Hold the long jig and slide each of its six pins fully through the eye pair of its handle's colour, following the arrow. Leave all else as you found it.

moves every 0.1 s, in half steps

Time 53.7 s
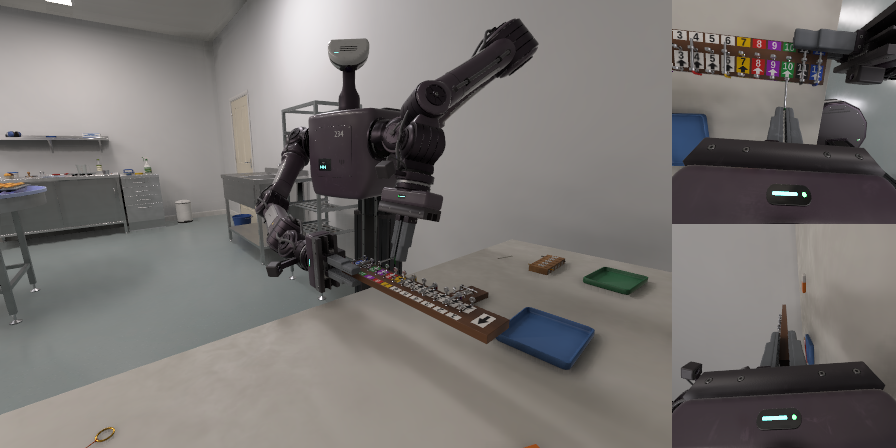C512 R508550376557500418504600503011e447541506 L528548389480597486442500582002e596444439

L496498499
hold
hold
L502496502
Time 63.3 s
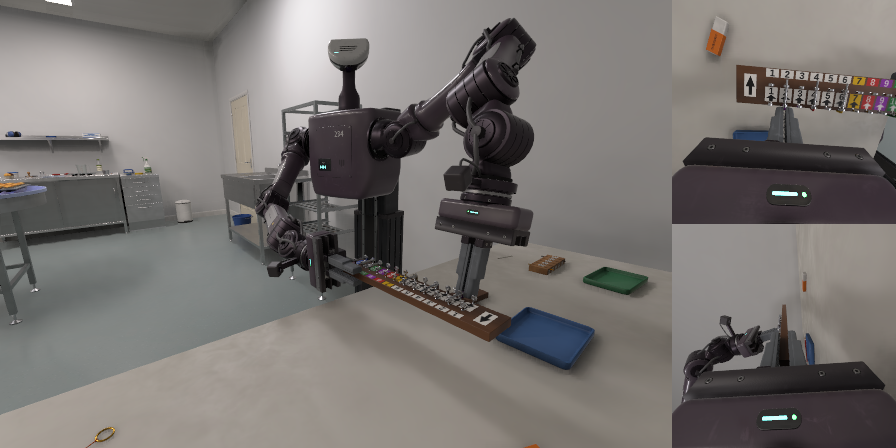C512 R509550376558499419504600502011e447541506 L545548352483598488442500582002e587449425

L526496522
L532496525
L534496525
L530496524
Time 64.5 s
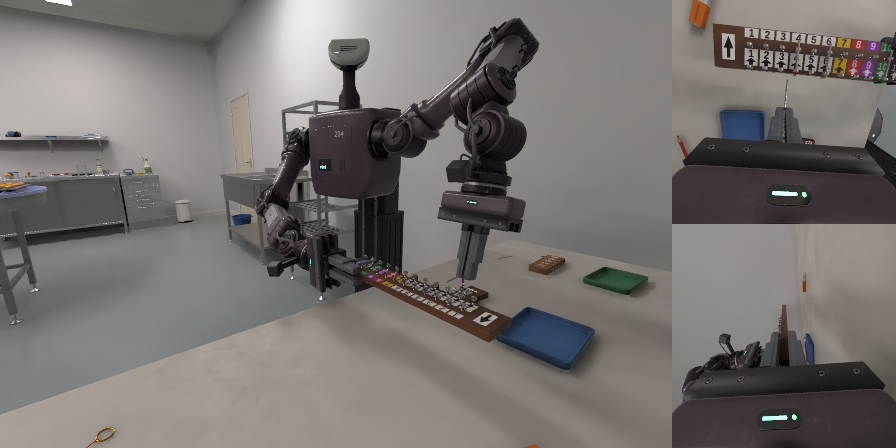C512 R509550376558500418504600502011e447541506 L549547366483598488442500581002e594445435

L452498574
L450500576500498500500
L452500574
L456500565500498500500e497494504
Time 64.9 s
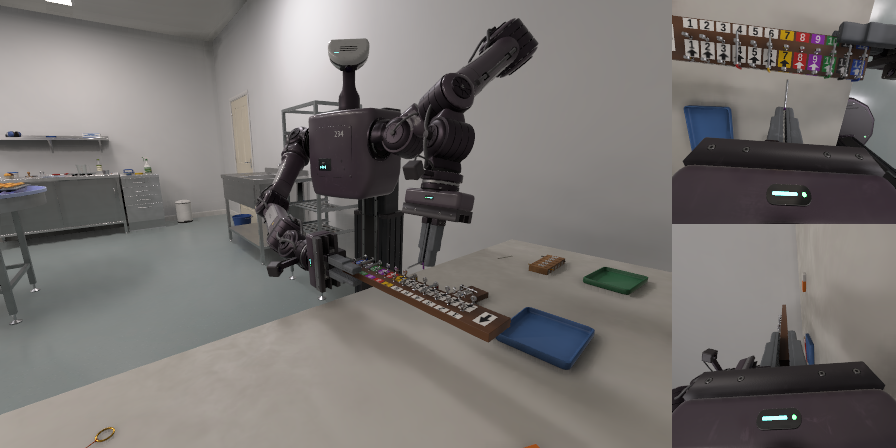C512 R509550376558500418504600502011e447541506 L538547381483598487441501581002e596444440

L463502543
L472504525
L485502511
hold
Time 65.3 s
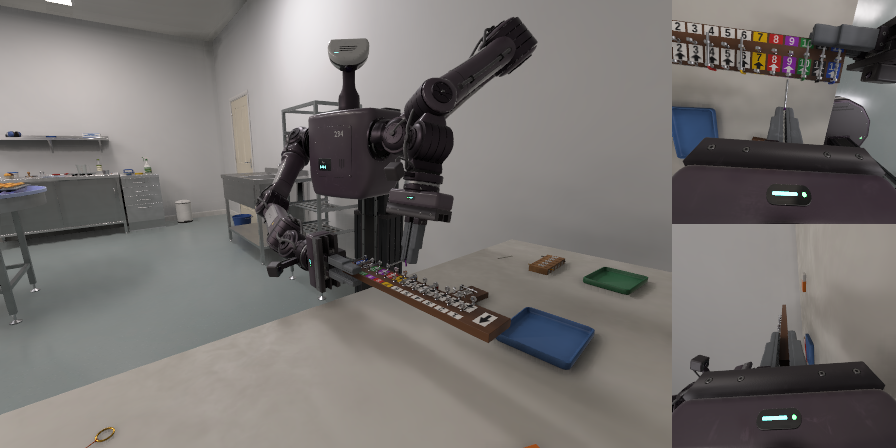C512 R508550376558500418504600502011e447540506 L533548386483598487440501580002e595443439

hold
hold
L496498499500500502500
L493500496497500505500
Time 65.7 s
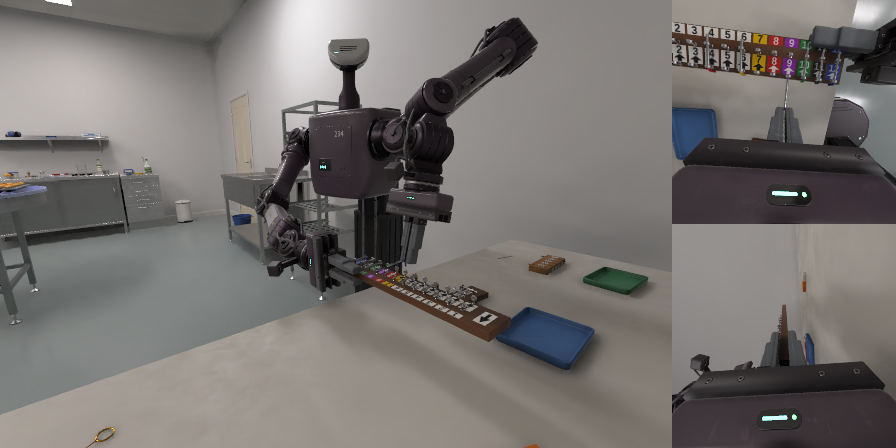C512 R509550376558500418504600502011e447540506 L532548385482597486440500580002e596444438

L495500497
L496498499
L494496501
L494496501
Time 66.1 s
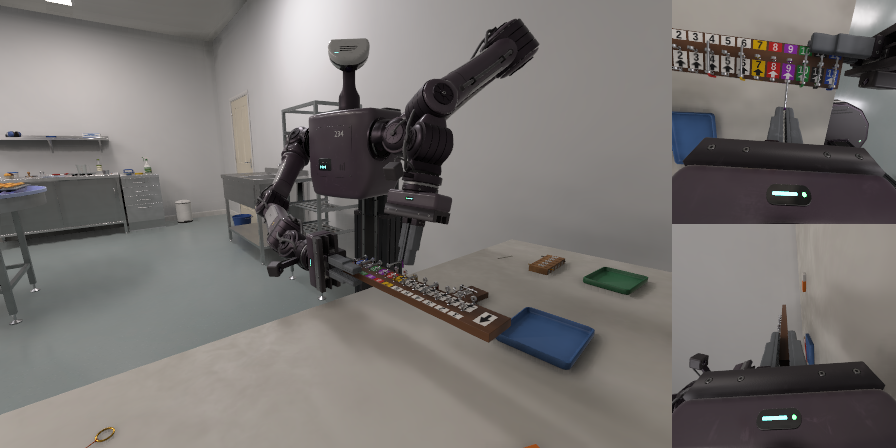C512 R509550376558500418504600502011e447540506 L531548384481597485440500580002e596444438

L498498502
hold
hold
L493498496
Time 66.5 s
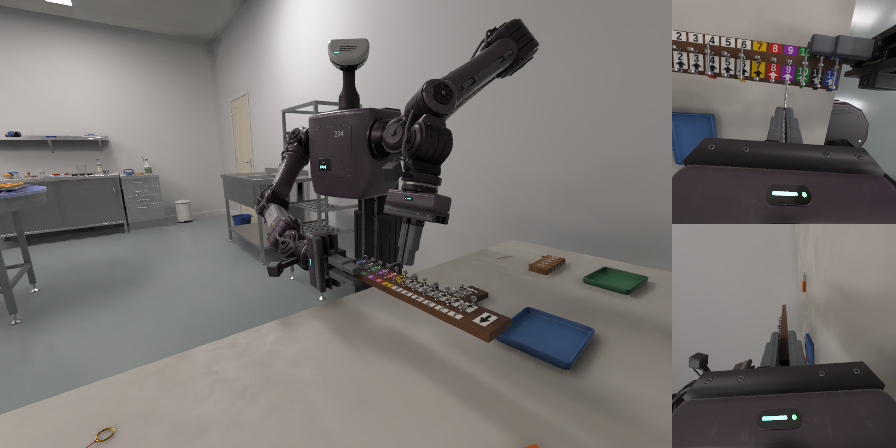C512 R509550376558500418504600502011e447540506 L531548384481597485440500580002e596445438

L485498493
L482500490500500498500
L482500490
L489498494
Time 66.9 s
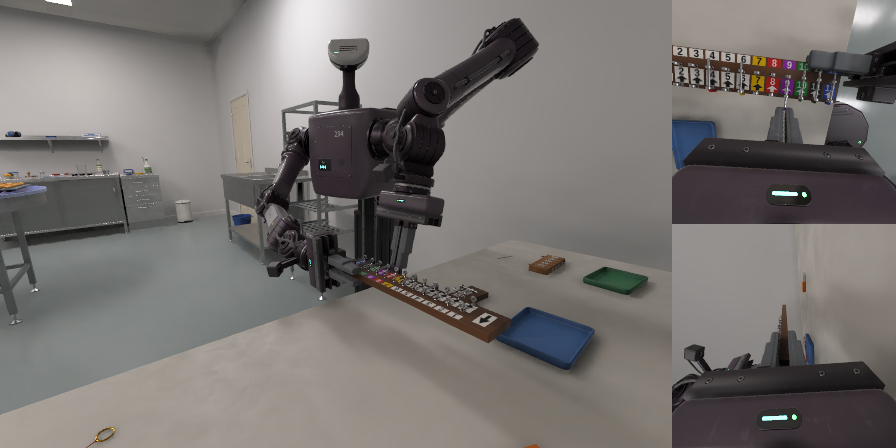C512 R508550376558500418504600502011e447540506 L527549381482597486440500580002e593446433

L494498499
L496496501
L494498499
hold
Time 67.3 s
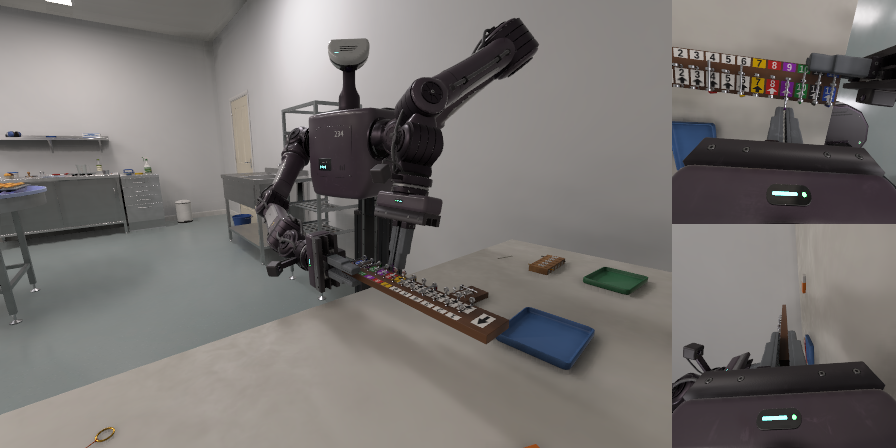C512 R508550376557500418504600503011e447541506 L526549381482597486440500580002e592446432

hold
L498496502
hold
hold
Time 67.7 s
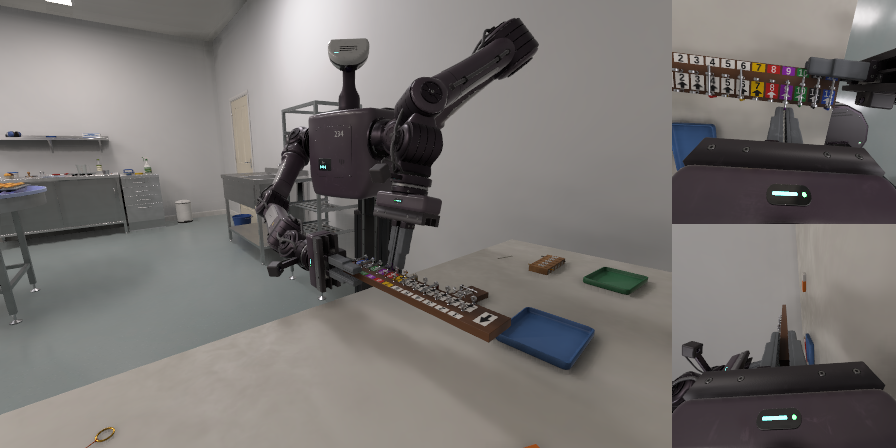C512 R509550376558500418504600502011e447541506 L526548380482597486440501580002e592446432

L505498507
L508498510
L510498510
L511498508
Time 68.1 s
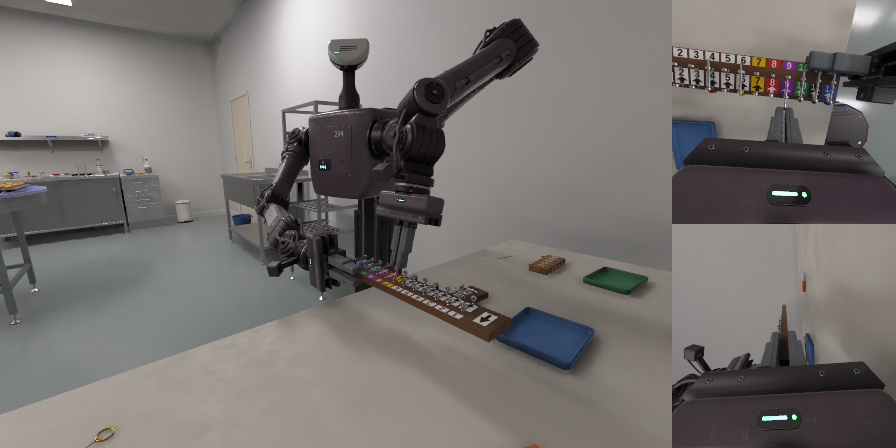C512 R509550376558500419504600502011e447540506 L527548382482597486440501580002e593446433

L507498507
hold
hold
hold
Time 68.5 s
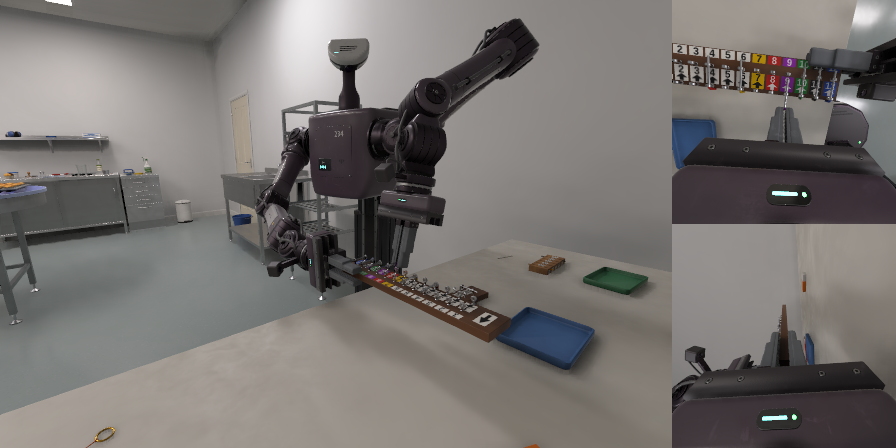C512 R509550376558500418504600502011e447540506 L528548382482597486440501580002e594446434

L498498500
L494496499500502500500
L494496499
L496498499
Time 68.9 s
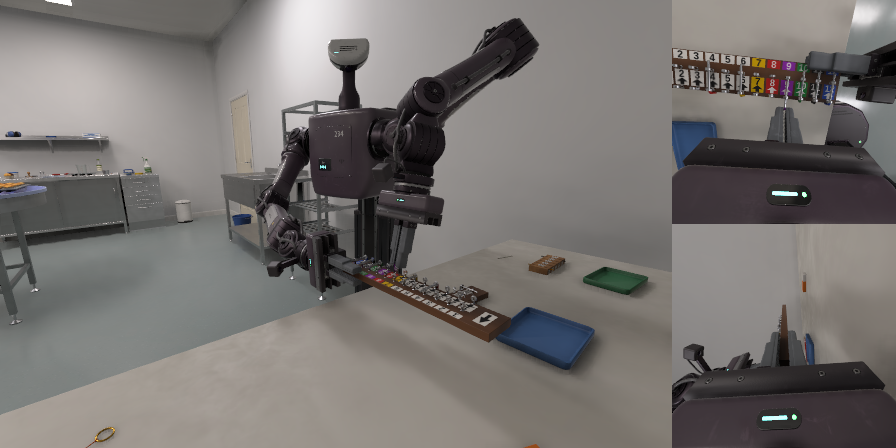C512 R509550376558500418504600502011e447540506 L527548381482597486441500581002e593446433

L496498499
L494498499
L496498501
hold
